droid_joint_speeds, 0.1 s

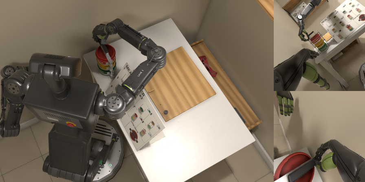R joints 89 27 -99 88 102 -45 -20, 498 8 226, 0 1 -100, 24 97 0, 18, tips 16 30 124, 24 62 125, 6 64 125, -10 43 56, -22 41 51. L joints -34 13 38 133 86 -85 -65, 234 253 144, 21 -31 -93, -55 75 -37, 96, tips 15 12 123, 21 -106 124, 4 -106 125, -13 -107 122, -28 -104 102. Torso joints 468. Base. Camera -356 -372 1650, 39 6 -92, 24 -97 4

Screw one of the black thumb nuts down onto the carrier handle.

[0.00, 0.00, 0.00, 0.00, 0.00, 0.00, 0.00, 0.76, 0.000, -0.021, 0.000, 0.001, 0.024, 0.001, 0.002, 0.024, 0.001, 0.000, 0.000, 0.000, 0.000, 0.000, 0.000, 0.00, 0.00, 0.00, 0.00, 0.00, 0.00, 0.00, 0.00, 0.000, 0.000, 0.000, 0.000, 0.000, 0.000, 0.000, 0.000, 0.000, 0.000, 0.000, 0.000, 0.000, 0.000, 0.000, 0.000, 0.000, 0.000, 0.00]
